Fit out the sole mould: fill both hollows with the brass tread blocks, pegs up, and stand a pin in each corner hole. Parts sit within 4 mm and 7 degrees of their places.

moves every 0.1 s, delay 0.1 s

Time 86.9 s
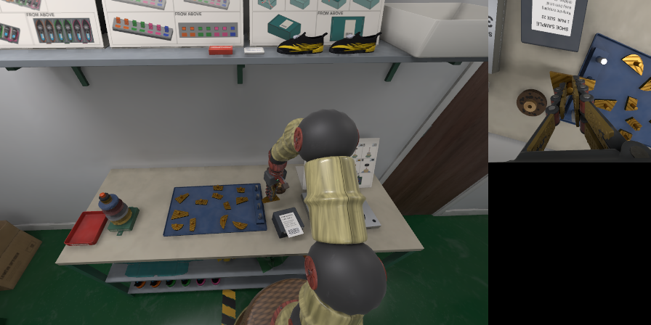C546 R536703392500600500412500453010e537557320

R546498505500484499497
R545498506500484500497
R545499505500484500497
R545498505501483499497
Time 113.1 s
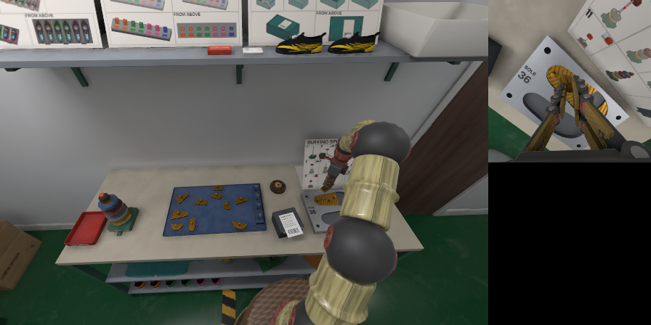C546 R611704407499600499566501575010e575572330

R545515501500529499500
R541520501500526499500
R535520502500521499500
R524513502501515499500
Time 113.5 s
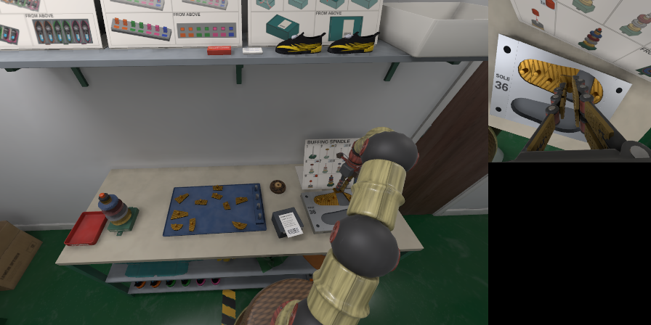C546 R629710407499600499590501543010e585581333

R514505500501509499500
R506499499501504499500
hold
hold
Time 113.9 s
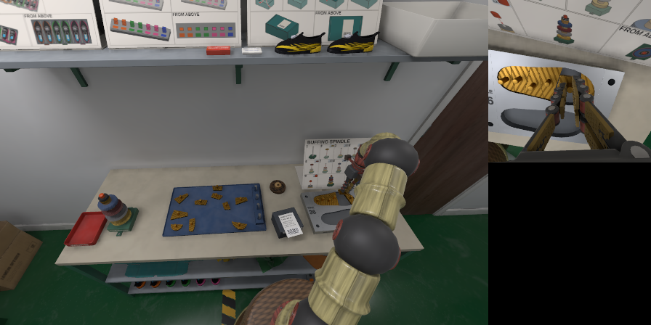C546 R637714408500600500596500529010e589586334

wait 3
R499498499
hold
hold
R500503499500502500500
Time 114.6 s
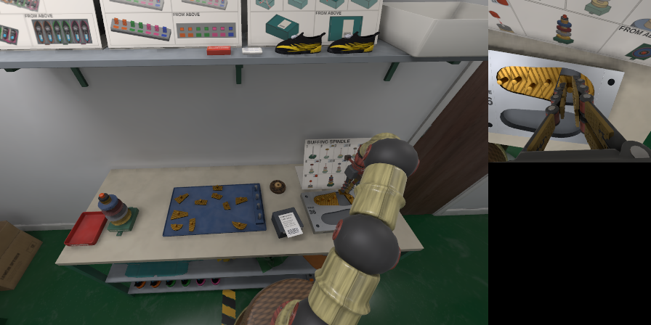C546 R637714408500600500596500529010e589586334

R499508499500503500500
R499512499
R499511499
R500509499
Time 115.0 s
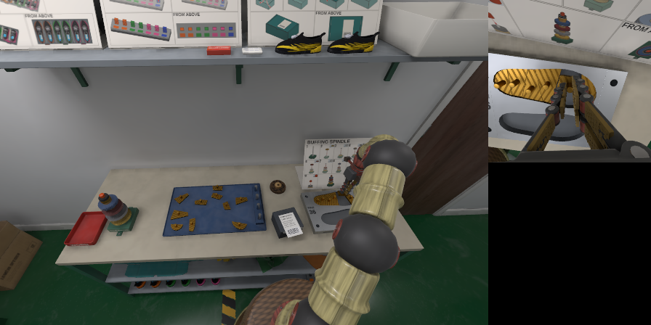C546 R637718408500600500597500526010e590588335

R499508498
R499506499
R499505500
R500502503
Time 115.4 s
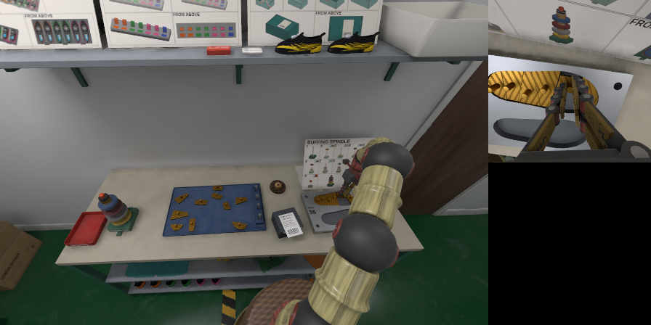C546 R636722408500600500596500526010e590591336

R500500503
R499499503
R499499501
hold
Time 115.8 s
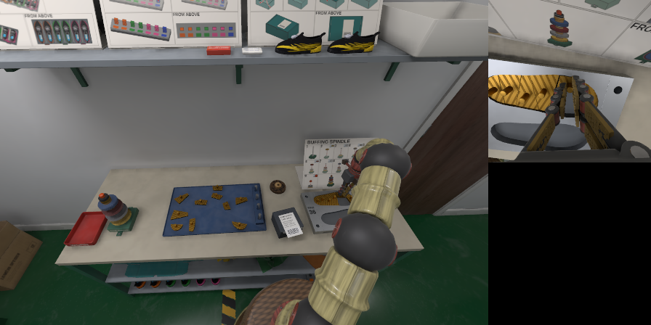C546 R637724410500600500596500526010e591593337

R499498500
hold
hold
R499500500500500500511
hold
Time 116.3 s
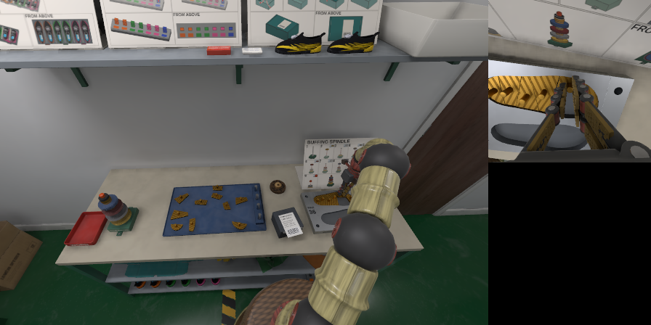C546 R637724410500600500597500526010e591593338

hold
R499500500501500500500
hold
R499498498
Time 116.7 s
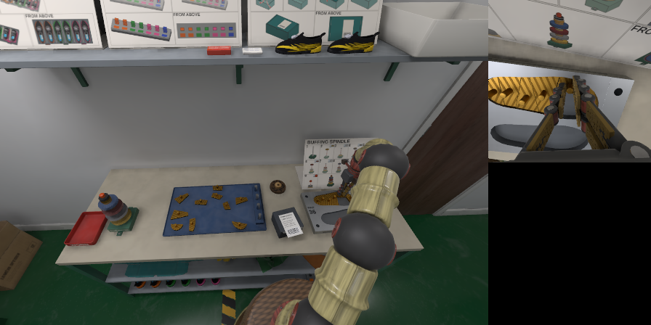C546 R637724411500600500597500526016e591593338

R499491498
R499482498
R494469498
R486463497
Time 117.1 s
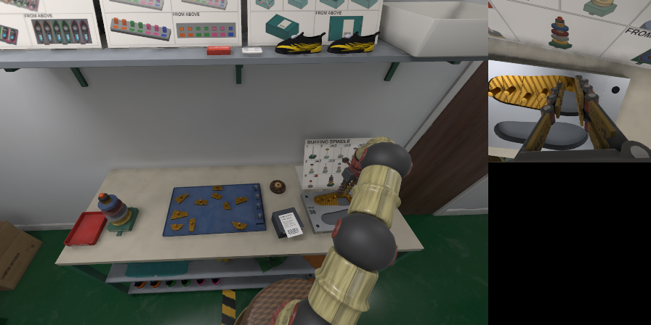C546 R636720410500600500597500526021e590591336

R472465497500499500500
R459474496499498500500
R452486495499497500500
R451494496500497500500
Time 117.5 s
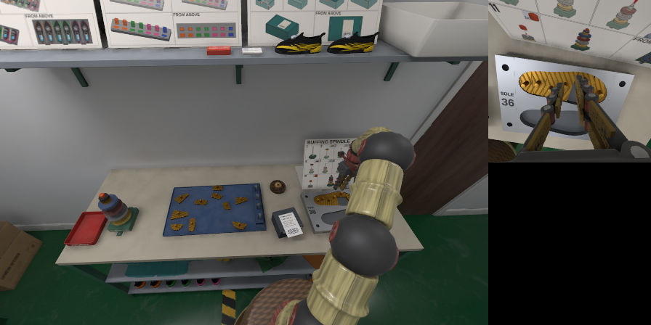C546 R624708410500600500596500528021e583580333

R450499496500496501500
R450498497500496501500
R450498497500495501500
R450498497500495500500
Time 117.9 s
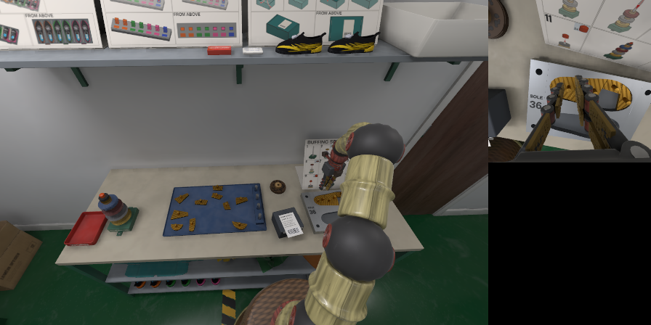C546 R604708409500600500594500533021e573574332

R450498498500495500500
R450498499500495501500
R450498499499495501500
R451498500500495501500
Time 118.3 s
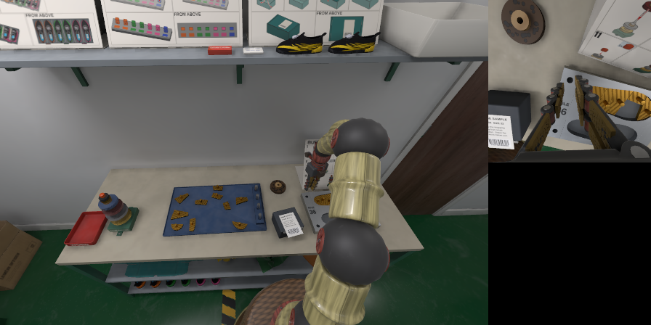C546 R584708409500600500592499540021e563570332

R451498500500495501500
R450498500500495501500
R450498501500495500500
R450499501500494500500
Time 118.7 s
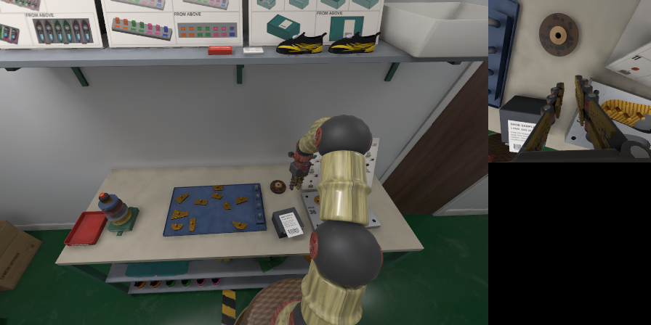C546 R564708409500600500589500546021e553568332

R451498502500494501500
R451498503500495501500
R451498503500495501500
R450498503500495501500
